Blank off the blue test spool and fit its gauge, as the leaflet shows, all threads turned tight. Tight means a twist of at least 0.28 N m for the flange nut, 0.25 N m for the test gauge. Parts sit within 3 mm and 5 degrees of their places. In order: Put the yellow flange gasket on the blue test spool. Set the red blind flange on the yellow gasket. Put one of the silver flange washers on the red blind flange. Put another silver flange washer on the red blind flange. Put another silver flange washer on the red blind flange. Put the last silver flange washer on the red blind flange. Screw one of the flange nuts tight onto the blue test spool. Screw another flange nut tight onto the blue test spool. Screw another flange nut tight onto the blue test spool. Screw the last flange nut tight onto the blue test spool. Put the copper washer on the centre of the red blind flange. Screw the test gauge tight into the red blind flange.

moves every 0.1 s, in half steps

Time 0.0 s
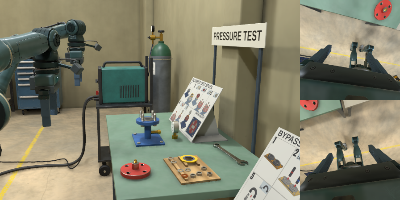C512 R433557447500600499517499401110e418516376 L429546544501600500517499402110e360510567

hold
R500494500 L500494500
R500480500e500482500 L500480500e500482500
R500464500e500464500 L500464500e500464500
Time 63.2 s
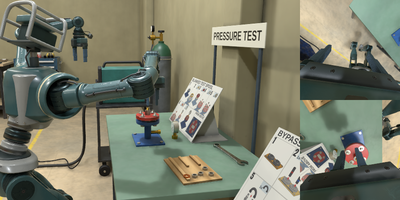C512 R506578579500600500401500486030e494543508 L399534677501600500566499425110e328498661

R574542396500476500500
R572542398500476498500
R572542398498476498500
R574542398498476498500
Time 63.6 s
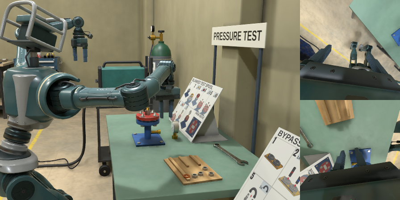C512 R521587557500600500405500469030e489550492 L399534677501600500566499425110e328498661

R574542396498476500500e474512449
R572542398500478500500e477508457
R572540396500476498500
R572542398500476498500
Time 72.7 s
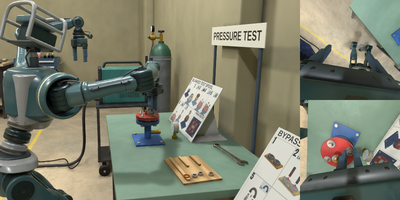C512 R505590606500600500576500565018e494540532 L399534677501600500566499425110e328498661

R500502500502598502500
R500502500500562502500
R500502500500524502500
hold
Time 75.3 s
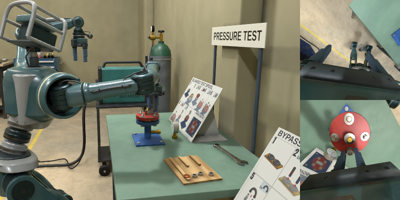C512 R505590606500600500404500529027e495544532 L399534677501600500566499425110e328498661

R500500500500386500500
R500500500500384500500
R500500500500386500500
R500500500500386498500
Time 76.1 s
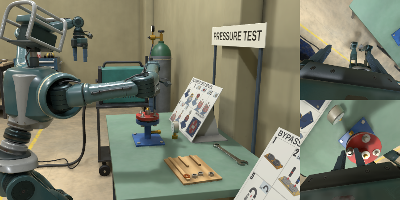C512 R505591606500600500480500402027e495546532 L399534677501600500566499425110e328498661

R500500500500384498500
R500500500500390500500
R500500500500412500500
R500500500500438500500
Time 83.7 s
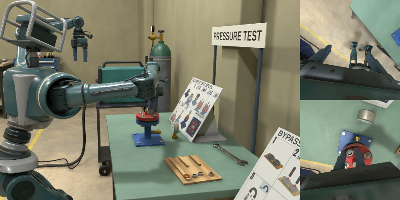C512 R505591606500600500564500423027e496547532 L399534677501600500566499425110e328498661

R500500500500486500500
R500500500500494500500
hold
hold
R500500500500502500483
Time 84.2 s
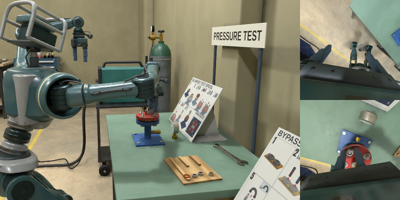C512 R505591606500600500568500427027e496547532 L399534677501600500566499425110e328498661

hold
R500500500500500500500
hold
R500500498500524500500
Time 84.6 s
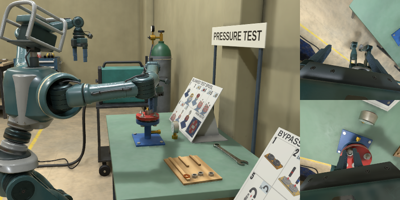C512 R505591606500600500568500426018e496547532 L399534677501600500566499425110e328498661

R500500498500566500500
R500500498500598502500
R502500498500610502500e498488498
R502500498500612502500
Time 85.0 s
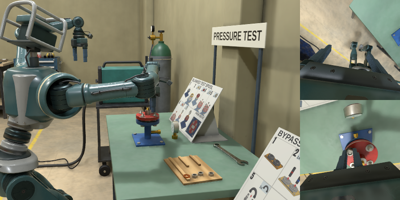C512 R505591606500600500513500401018e495546532 L399534678501600500566499425110e328498661

R500500498500612502500
R500500498500612502500
R500500498500612502500
R502500498500612502500
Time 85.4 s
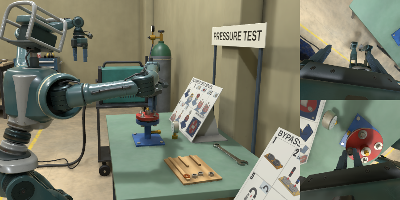C512 R505591606501600500438500422018e495545532 L399534678501600500566499425110e329498661

R502500498500612502500
R502500498500612502500
R500500498500612502500
R500500498500614502500
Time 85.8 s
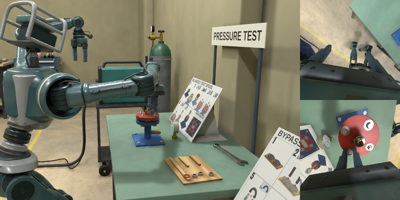C512 R505591606500600500400500491018e495545532 L399534677501600500566499425110e329498661

R500500498500612502500e498486498
R500500498500614502500
R500500498500612502500
R500500498500610502500
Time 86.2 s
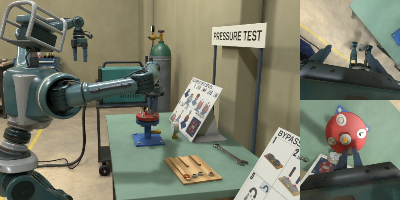C512 R505591606501600500424501565018e495543532 L399534678501600500566499425110e328498661

R500500498500612502500
R500500498500612502500
R500500498500614502500
R500500498502614502500
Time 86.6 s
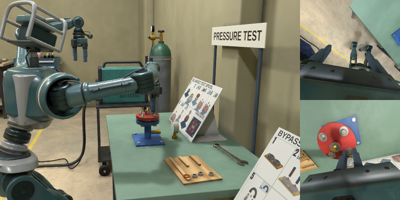C512 R505591606501600500494501600018e495542532 L399534678501600500566499425110e328498661

R500500498502612502500
R500500498500610502500
R500500498500612502500e498488500
R500500498500614502500
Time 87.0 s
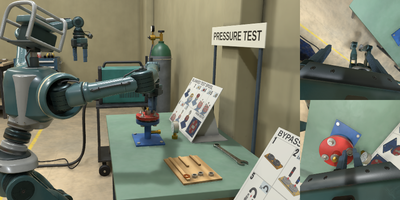C512 R505591606500600500568500573018e495541532 L399534678501600500566499425110e328498661

R500500498500612502500
R500500498500586502500
R500500498500544502500
hold
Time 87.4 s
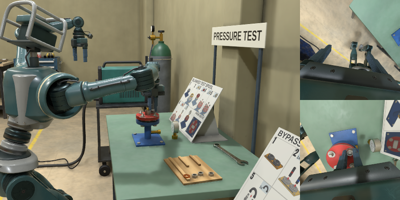C512 R505591606500600500597500523018e494540532 L399534678501600500566499425110e328498661

hold
R500500498500500500510
R500500498500500500509
hold
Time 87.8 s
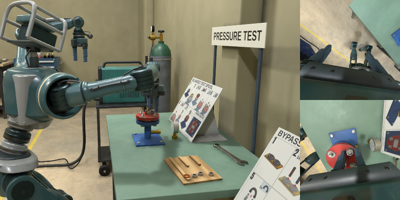C512 R505591605500600500598500522027e494540531 L399534677501600500566499425110e328498661

hold
R500500502500492500500
R500500500500454500500
R500500500500412500500
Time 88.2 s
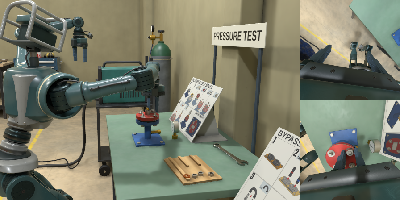C512 R505591606500600500594500535027e495540532 L399534677501600500566499425110e328498661

R500500500500390500500
R500500500500388498500
R500500500500386498500e500500500
R500500500500384498500
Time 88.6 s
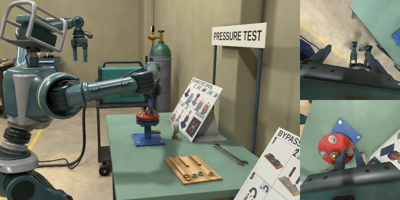C512 R505591606500600500539500592027e495542532 L399534677501600500566499425110e328498661

R500500500500384500500
R500500500500386500500
R502500500500386498500
R500500500500386498500
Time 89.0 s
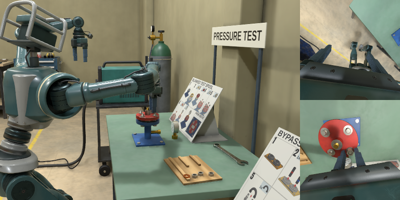C512 R505591606500600500458500591027e495543532 L399534677501600500566499425110e328498661

R500500500500386498500
R500500500500384498500
R500502500500386498500e500500500
R500500500500386500500
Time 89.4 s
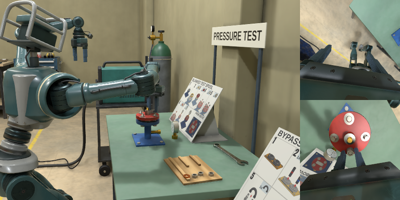C512 R505591606500600500404500530027e495544532 L399534677501600500566499425110e328498661

R500498500500386500500
R500500500500386500500
R500500500500386498500
R500500500500386498500
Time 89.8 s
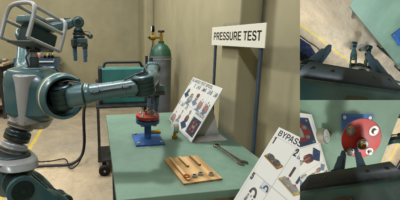C512 R505591606500600500414500449027e495545532 L399534677501600500566499425110e328498661

R500500500500386498500
R500500500500384500500e500500500
R500500500500384500500
R500500500500386498500
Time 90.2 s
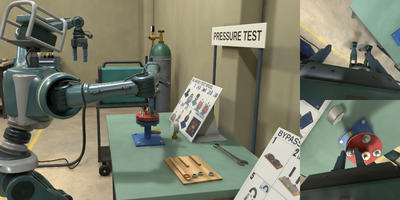C512 R505591606500600500480500402027e495546532 L399533677501600500566499425110e328498661

R500502500500386498500
R500500500500392498500
R500500500500410500500
R500500500500436500500
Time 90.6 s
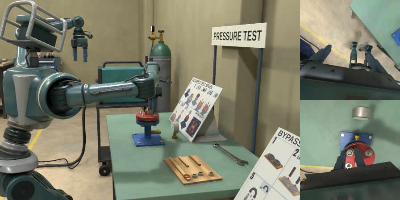C512 R505591606500600500553500415027e496547532 L399534677501600500566499425110e328498661

R500500500500464500500
R500500500500480500500
hold
hold
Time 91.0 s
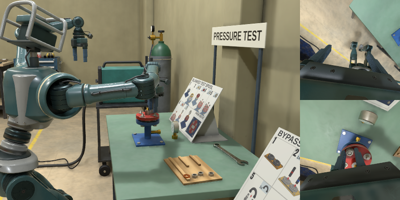C512 R505591606500600500568500426027e496548532 L399534677501600500566499425110e328498661

hold
R500500500500500500483
hold
hold
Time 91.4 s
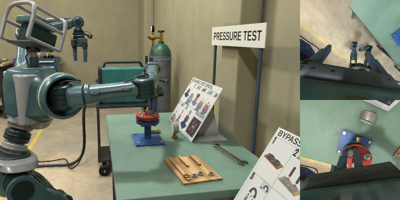C512 R505591606500600500568500427018e496548532 L399534678501600500566499425110e328498661

hold
R502500500500524500500
R502500498500568500500e500490502
R502500498500600500500
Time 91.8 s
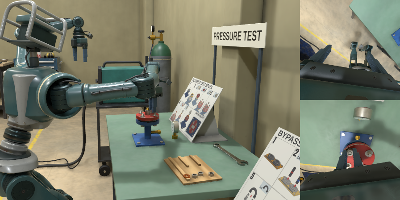C512 R505591606500600501542500409018e496547532 L399533677501600500566499425110e328498661

R502500498500610502500
R502500498500610502500
R502500498500614502500
R502500498500614502500
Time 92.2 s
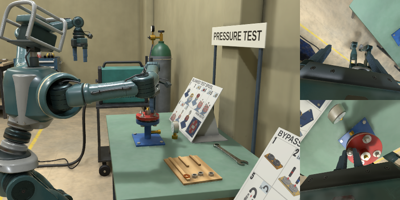C512 R505591606500600500464500407018e496546532 L399534678501600500566499425110e328498661

R502500498500612502500
R502500498500612502500e498488498
R502500498500614502500
R502500498500612502500
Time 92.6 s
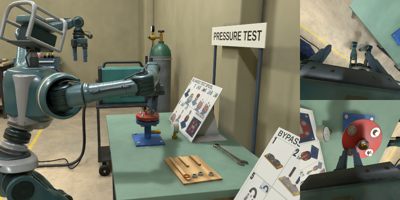C512 R505591606500600500408500462018e495545532 L399534678501600500566499425110e328498661

R502500498500612502500
R502500498498612502500
R502500498498612502500
R502500498500614502500
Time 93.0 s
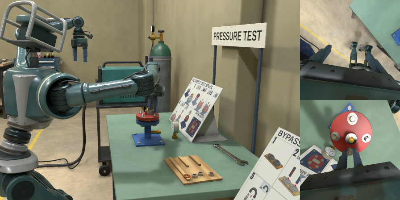C512 R505591606500600500408500539018e495544532 L399534677501600500566499425110e328498661

R502500498500612502500
R500500498500614502500
R500500498500614502500e498488498
R500500498500612502500
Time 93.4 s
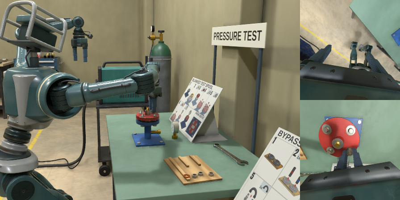C512 R505591606500600500465500594018e495543532 L399534678501600500566499425110e329498661

R500500498500612502500
R500500498500612502500
R500500498500612502500
R500500498500612502500
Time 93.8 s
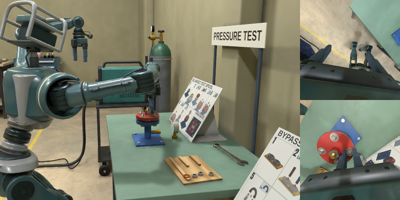C512 R505592606500600500544500590018e495542532 L399534678501600500566499425110e328498661

R500500498502612502500
R500500498502612502500
R502500498500612502500e498490498
R502500498500588502500
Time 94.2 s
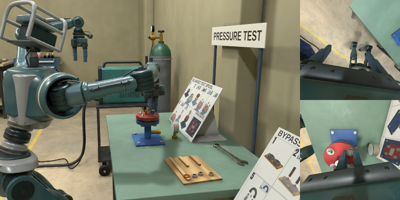C512 R505592606500600500595500532018e495541532 L399533677501600500566499425110e328498661

R502500498500546502500
hold
R500500498500502500500
hold
hold
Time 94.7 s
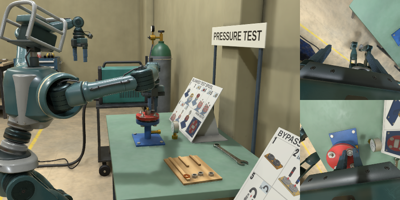C512 R505592606500600500598500521018e495540532 L399534678501600500566499425110e328498661

R502500498500500500510
R502500498500500500509
hold
hold
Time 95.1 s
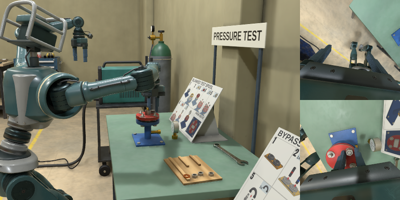C512 R505592606500600500598500521027e495540531 L399534677501600500566499425110e328498661

R498500502500474500500
R498500500500430500500
R500500500500398498500
R500500500500388498500
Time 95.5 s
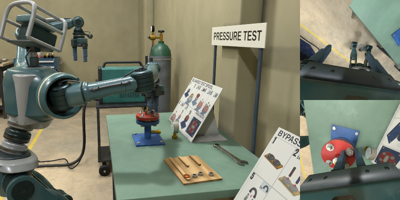C512 R505592606500600500574500568027e495541532 L399534677501600500566499425110e328498661

R500500500500384498500
R500500500500386500500e500502500
R500500500500386500500
R500500502500384498500
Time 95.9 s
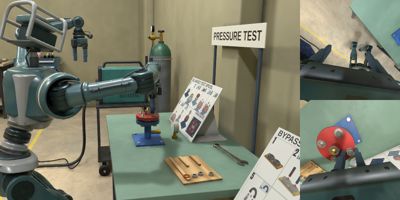C512 R505592606499600500499500600027e495542532 L399534677501600500566499425110e328498661

R500500500500386498500
R500500500500386498500
R500500500500386498500
R500500500500386498500
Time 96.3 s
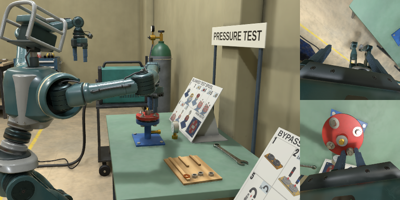C512 R505592606500600500425500566027e495544532 L399534677501600500566499425110e328498661

R500500500500386500500e500500500
R500500500500386500500
R500500500500386498500
R500500500500386498500
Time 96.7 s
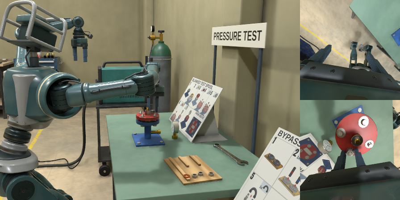C512 R505592606500600500401500489027e495545532 L399534677501600500566499425110e328498661

R500500500500386500500
R500500500500384500500
R500500500500386498500
R500500500500386498500e500500500
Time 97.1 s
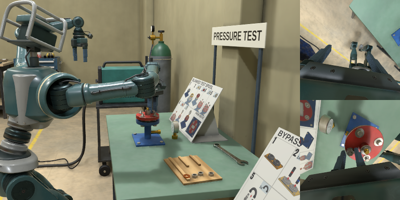C512 R505592606500600500442500419027e495546532 L399534677501600500566499425110e328498661

R500500500500386498500
R500500500500386500500
R500500500500384500500
R500500500500384498500
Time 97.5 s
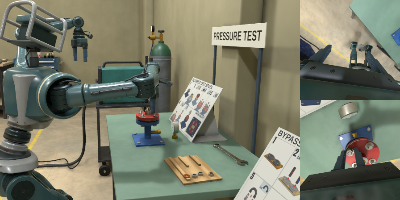C512 R505592606500600500520500402027e496547532 L399534677501600500566499425110e328498661

R500500500500398498500
R500500500500424500500
R502500500500452500500
R500500500500472500500
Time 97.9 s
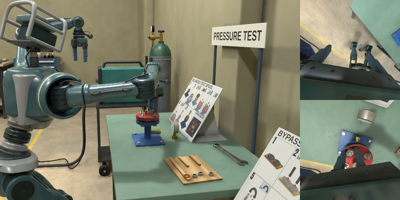C512 R505592606500600500565500424027e496548532 L399534677501600500566499425110e328498661

R500500500500486500500
hold
hold
R500500500500500500483
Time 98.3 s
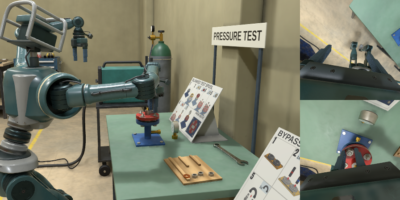C512 R505592606500600500567500426027e496548532 L399534677501600500566499425110e328498661

hold
hold
hold
R502500498500508500500e500494500
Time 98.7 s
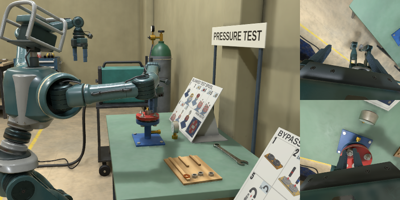C512 R505592606500600500567500426018e496548532 L399534677501600500566499425110e328498661

R502500498500546500500e498488496
R502500498500588500500
R502500498500610500500
R502500498500616502500
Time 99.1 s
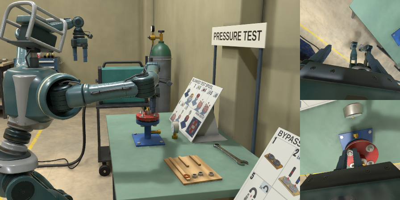C512 R505592606500600500511500401018e495546532 L399534678501600500566499425110e329498661

R502500498500616502500
R502500498500614502500
R502500498500616502500
R502500498500614502500
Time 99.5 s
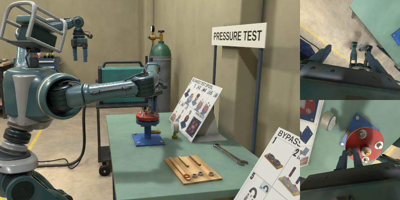C512 R505592606500600500435500424018e495546532 L399534677501600500566499425110e329498661

R502500498500614502500
R502500498500616502500
R502500498500616502500e500490502
R502500498500616502500
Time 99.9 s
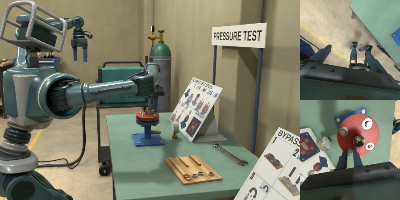C512 R505592606500600500400500497018e495545532 L399533677501600500566499425110e329498661

R502500498500616502500
R502500498500616502500
R502500498500614502500
R502500498500614502500
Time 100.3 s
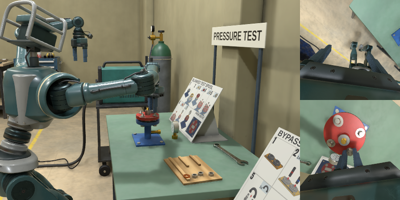C512 R505592606500600500430500572018e495544532 L399534678501600500566499425110e328498661

R502500498500616502500e498488500
R502500498500616502500
R502500498500616502500
R502500498500616502500
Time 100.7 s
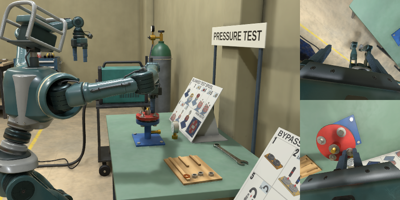C512 R505592606500600500506500600018e495543532 L399534678501600500566499425110e328498661

R502500498500616502500
R502500498500610502500
R502500498500592502500
R502500498500570502500
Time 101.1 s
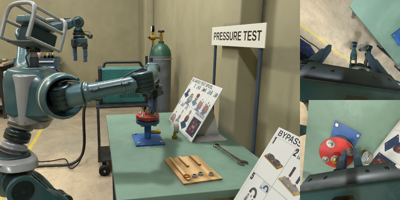C512 R505592606500600500569500572018e495542532 L399534678501600500566499425110e328498661

R502500498500540500500
hold
hold
hold
R502500498500504500510
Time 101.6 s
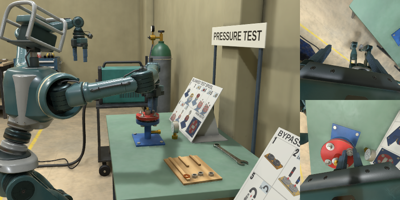C512 R505592606500600500577500564018e495542532 L399534677501600500566499425110e328498661

R502500498500504500509
hold
hold
R498488502
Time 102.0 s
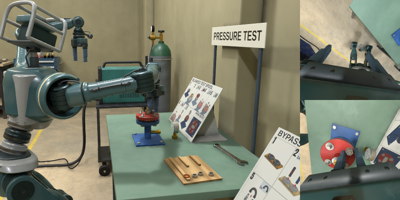C512 R505592606500600500578500563027e495542532 L399534677501600500566499425110e329498661

R498466500
R503448490500494500503
R511444475500486500500e496474481
R522460446500478500500e499482454
